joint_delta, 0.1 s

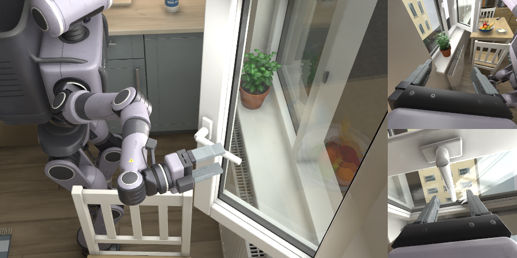R joints 129 28 81 61 148 111 -172, 443 -630 1368, 95 30 0, 0 -1 100, 66. L joints 64 64 -11 84 124 -95 126, 435 356 1263, 34 -86 -37, -92 -23 -30, 94. Torso joints 381. Camera 298 -1281 2257, 9 64 -76, 99 -10 3

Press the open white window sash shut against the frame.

R489483521484500461503480 L501500500500500500501500
